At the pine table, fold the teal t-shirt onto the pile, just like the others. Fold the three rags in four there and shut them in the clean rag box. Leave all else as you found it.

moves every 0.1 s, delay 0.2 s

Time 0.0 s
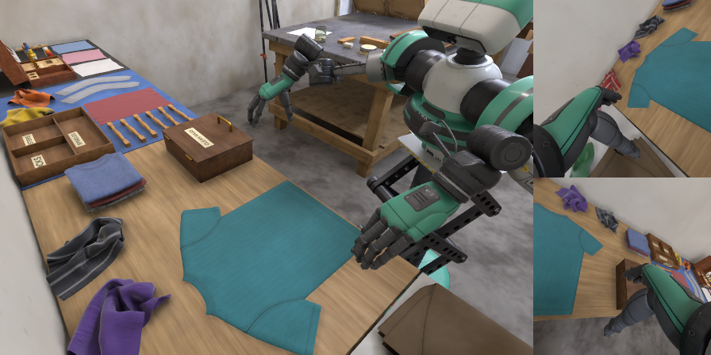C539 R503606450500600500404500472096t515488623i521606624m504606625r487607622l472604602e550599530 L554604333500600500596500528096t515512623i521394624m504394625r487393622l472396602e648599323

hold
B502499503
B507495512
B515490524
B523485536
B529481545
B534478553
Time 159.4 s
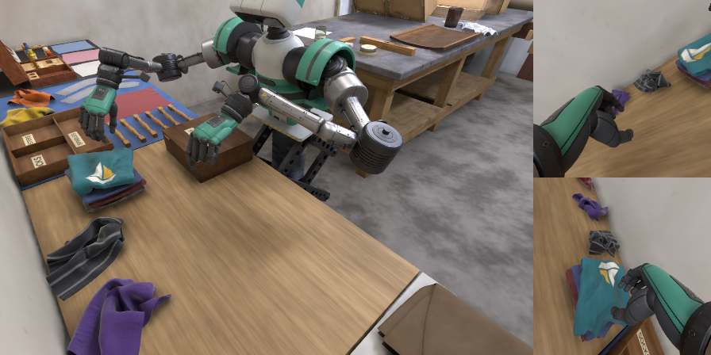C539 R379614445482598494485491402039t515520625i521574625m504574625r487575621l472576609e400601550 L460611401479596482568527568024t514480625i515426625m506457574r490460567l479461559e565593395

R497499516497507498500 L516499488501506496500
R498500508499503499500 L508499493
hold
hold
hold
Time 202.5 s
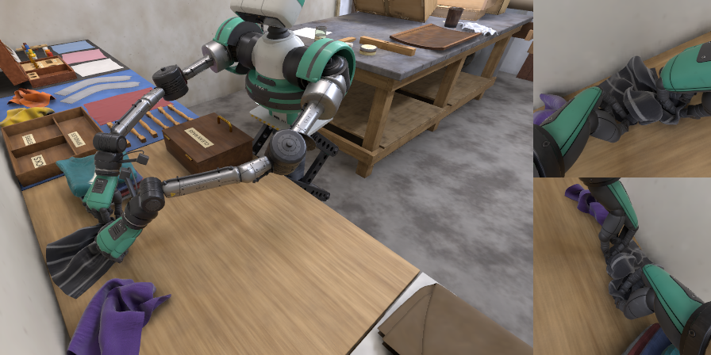C539 R395655391501600500480500402000t515538622i517554623m507544565r490541558l479540553e417597498 L406657369481595525575497566000t516462622i517444622m506456569r490460561l479460556e511606407

R499504500m500500503r500500503l500499503 Lt499503501i499495502m500499500r500498500l500499500
Rm500500504r500499503 L500504500m500500502r500499501l500500501
Rm500500502
Rt500497501i499506502m500499503r500500502l501500502 Lt500504501i499494501m500501503r500500502l501501502
Rt500494501i499508502m500499505r500500502l501499503 Lt499507502i498492502m500500505r500501505l501501504
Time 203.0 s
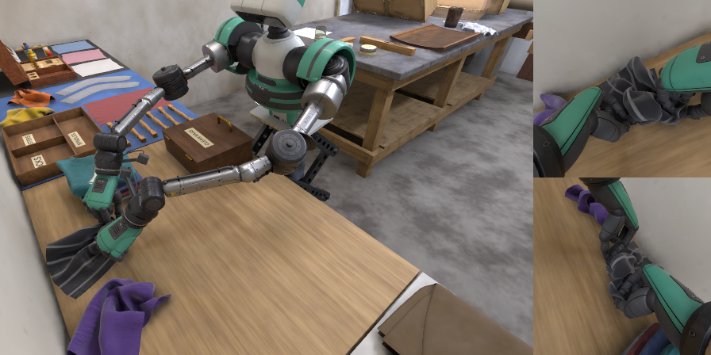C539 R395654391501600500480500402000t515537623i517554624m507544567r490541560l478540554e417597498 L406656369481595525575497566000t516464623i517443624m506456567r490459560l478460554e511606407

Rt500493501i499509502m499500505r500500502 Lt499508501i498492502m500500505l500501504
R500504500t499493501i498510502m500500502r500500502l500499503 Lt499508501i498492502m500500502l500500503
Rt499494501i498510502m500500502r500500502 Lt500507501i499491502m500500502r500500502
R499504500i498510502m500500501r500500502 L500505499t500506501i499490502
Rt500497500i499510502 Li499490502
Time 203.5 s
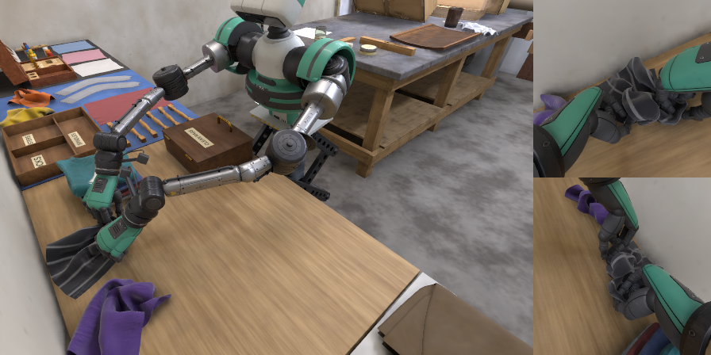C539 R395654392501600500480500402004t515532624i516558624m506543573r490541563l479539558e417597498 L406656369481595525575497566007t515470624i516440624m506457573r490460565l479461559e511606407

Rt500504500i499503501r500499501 L500505499t499497500i499498501
Rt501510498i501496499m500500499r500499500l500501499 Lt500490498i500504499m500500498r500500498l500500499
Rt500503500i500501501m500501500r500499501l500501500 L500504499t501484496i501510497m500500497r500500497l500500497
Ri500501501m500500501 Lt501486496i501511496m500500497l501500497
R500504501t500500501i500500501m500500501 L500503500t501486495i502513495m500500497r500500497
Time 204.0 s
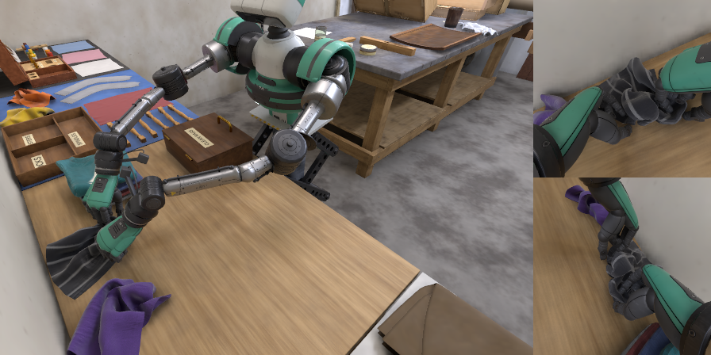C539 R395654391501600499480500402004t515532624i516560625m506543574r490540566l478539559e417597498 L406656369481595525575497566008t515470624i516438625m506457574r490460566l479461559e511606407

Rt501509497i501494498m500500499r500501499 Lt502483493i503516493m500500497r500500497l501499498
R500504501t502521492i503483493m500500497r500500497l501500498 L499503501i503515494m500500497r500500497l500500498
Rt502522491i503480491m500500497 Lt501486494i502513495m500500497r500500497l500500498
Rt501516494i502486494m500500497r500500497l501500497 Lt501489496i501510496m500500497r500500497l500500498
Rt501515495i502487495m500500497r500500497 Lt500493498i500506498m500500497l500499498
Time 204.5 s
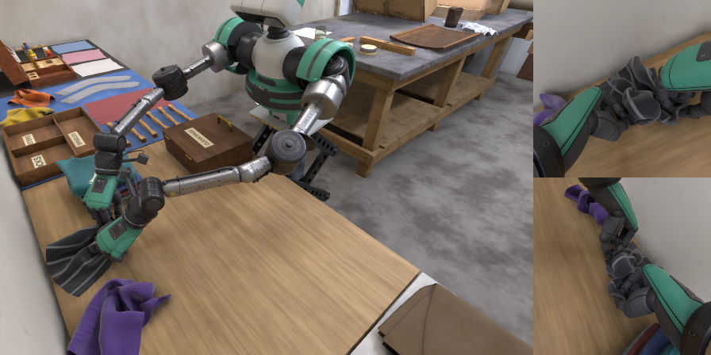C539 R395654391501600500480500402000t516540622i517555623m506544573r490540565l479540559e417597498 L406657369482595525575497566000t516459621i518448622m507456569r491460561l479460555e511606407

R500503501t501513495i502488495m500500497r500500497l500500498 Lt500497500i500502500m500500497r499499498l500499498
Rt501510497i502490497m500500497r500500497l500500498 Lt500500501i500500501l500499498
R499504500t501506498i501493498m500500497r500500497l500501498 L500504500t500501501i500498501m500499498r500499499l500499499
Rt500504499i500496499m500500497r500501497l500501498 Lt500501501m500499500r500498500
Rt501509497i501492497m500500497l500501498 Lt500499500i500500501m500500501l500500501
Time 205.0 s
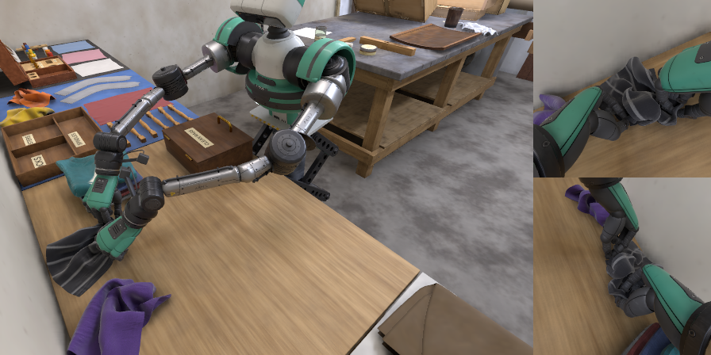C539 R395654391501600500480500402000t515541623i516555624m506544568r490540560l479540555e417597498 L406657369481595525575497566000t516460622i517447623m507456564r490459558l479459552e511606407

Rt501514495i502487495m500500497l500501498 L500504500t500498500i500502500
Rt503522490i504479490m500501498r499502499 Lt501492497i501508497
Rt505535480i507467480 Lt502483493i503516493
Rt506539475i508464475 Lt503473486i505525486
R500505501i508464475m500500499r500501499 L499503500t504463477i505534476m500499499r500500499l501500499
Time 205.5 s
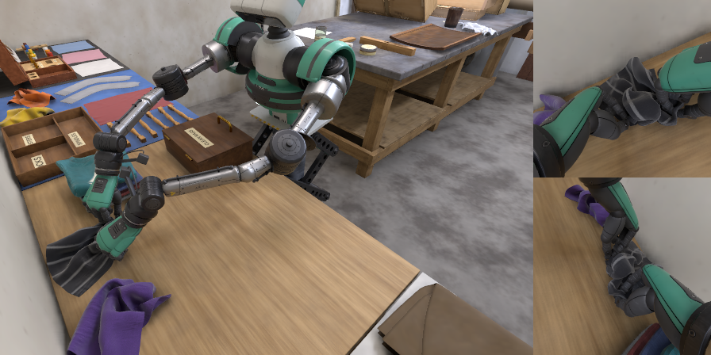C539 R395654391501600500480500402000t516540623i517554624m507544564r490541557l478541552e417597498 L406656369481595525575497566000t516460623i517446624m507456565r490458558l478459552e511606407

Rt506539476i508463475 Lt505463477i504533476
R500504500 Lt507466478m500499499r500499499
Rl500500499 L500504499t510466479m500500499r500499499l500499499
Rt506539475i509462474 Li507532477
hold
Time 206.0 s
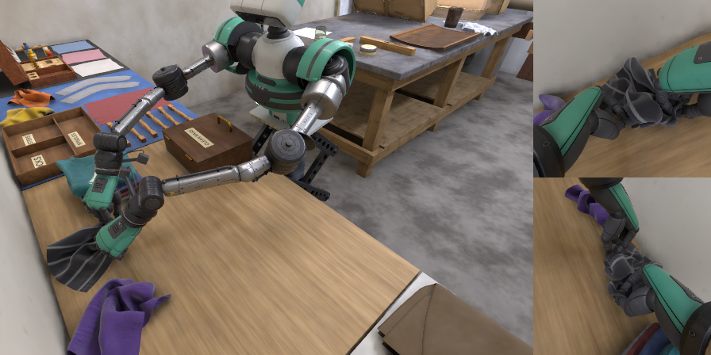C539 R395654391501600500480500402000t516542623i517554624m507545563r490543556l478542551e417597498 L406657369481595525575497566000t511456621i518450622m507455564r490457557l479459551e510606407

Lt510465478i507533477
R499504500i509462474
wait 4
R500498502500502500500 L504498499499500499500
R501490504500503500500 L507491499498501499500
R502480506500504501500 L511480499497502499500t510467480i507531479
R504471509500505501500 L514472500495503499500t509474486i505526485m500499499r499499498l500500499
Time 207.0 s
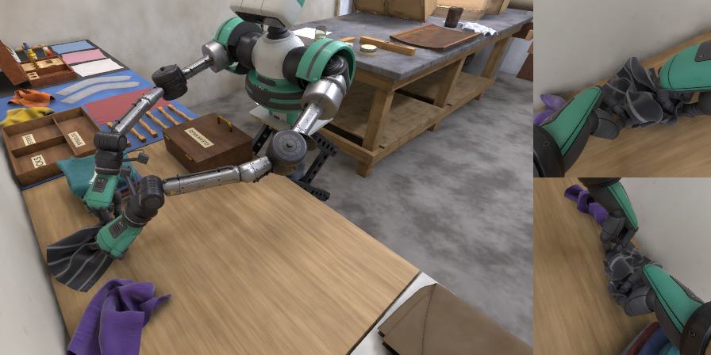C539 R395654392501600500480500402000t516543622i516554624m507545563r490543556l478542551e416597498 L406656369482595525575497566000t510456621i518450623m507455563r490457556l478458551e511606406

R505469512499506501500 L517469501495502500500t507481492i503519491m500499498
R505471513498506501500 L518470502495502501500t507483493i503516492
R505473514497506501500 L519472502495502502500i503516492
R505474515496506500500 L520473503496501502500t508478490i504521489m500500501r500500501l500500501
R506474517496505501500e487489522 L522474504496501502500t509474487i505525486
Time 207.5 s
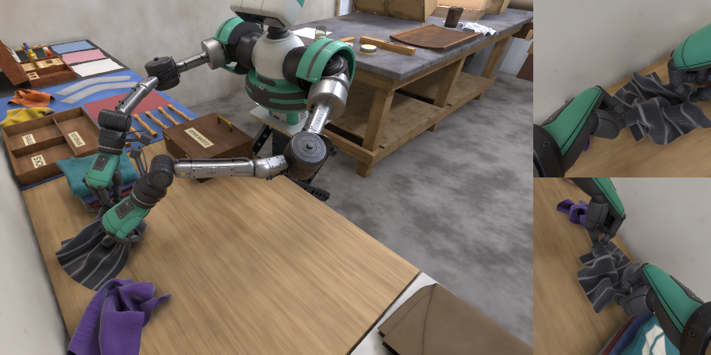C539 R397639397499600497470497405000t516543622i516554624m507545563r490543556l478542551e409592507 L414642369483597516577503563000t510456622i517450623m507454561r489456555l478458550e522604400

R506473518496505501500 L522474505496501502500t509470484i506528482
R506474517496506501500 L521473506496502502500t510466480i507532478m500501501e524491492
R506474516496506501500 L520473506495502501500t511463476i508535474e523489493
R506474516497506501500 L519473506495501501500t511463476
R507473515496506501500 L518473507496501502500
